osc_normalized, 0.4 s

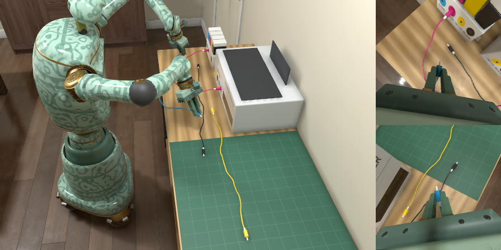R 549 -281 957, 29 -39 -87, -78 -62 2, 12. L 557 205 956, 27 23 -93, 55 -84 -5, 12. Base. Camera 339 -1358 1935, 11 71 -69, 99 -16 0

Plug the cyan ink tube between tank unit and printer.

[0.212, 0.639, -0.042, 0.003, -0.008, 0.497, 1.00, 0.241, 0.341, -0.069, -0.008, -0.057, -0.405, 1.00, 0.000, 0.000, 0.000]
